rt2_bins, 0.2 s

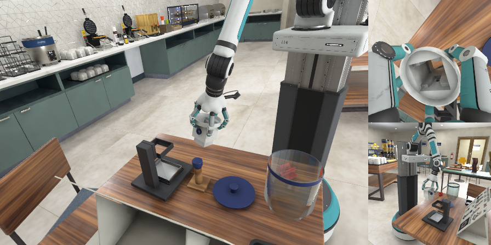R 577 -120 935, -6 -32 -95, 97 20 -13, 93, tips 0 -59 146, 47 -13 146, 34 44 146, -29 39 145, -59 -19 146. Base. Camera 1093 398 1347, -54 -69 -48, -75 65 -10

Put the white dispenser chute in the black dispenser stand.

0 133 126 135 129 120 101 128 128 128 128 128 126 128 127 129 128 128 128 128 128 128 128 128 128 128
